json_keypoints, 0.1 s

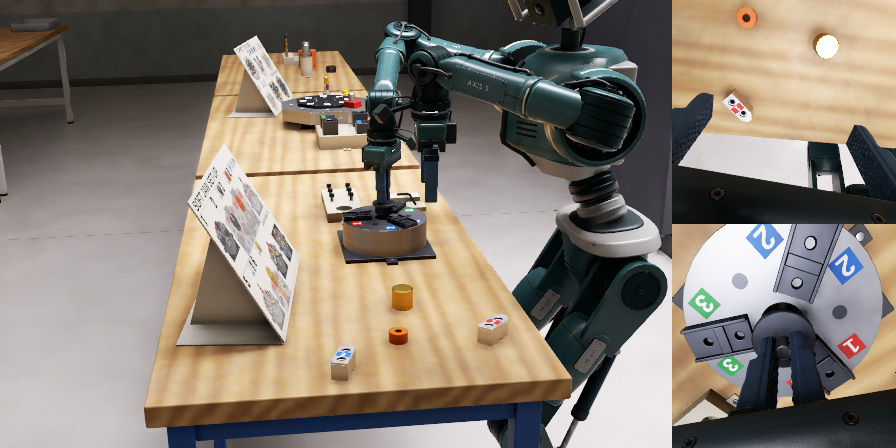R 401 -102 120, 0 -1 -100, 50 87 -1, 11. L 382 309 262, 0 0 -100, -13 -99 0, 110. Base. Camera 677 1755 692, -9 -94 -32, -99 10 -2
{"right": {"points": [401.8, -101.1, 240.2, 393.4, -115.5, 120.3, 409.1, -88.3, 120.1]}, "left": {"points": [381.5, 309.4, 381.7, 373.1, 244.6, 261.9, 390.6, 373.4, 261.5]}, "base": [0.0, 0.0, 0.000]}

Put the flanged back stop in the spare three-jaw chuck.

{"right": {"points": [400.7, -101.4, 235.2, 395.3, -110.7, 115.3, 405.3, -93.4, 115.2]}, "left": {"points": [381.6, 309.5, 381.9, 373.3, 244.7, 262.1, 390.7, 373.5, 261.7]}, "base": [0.0, -0.1, 0.000]}
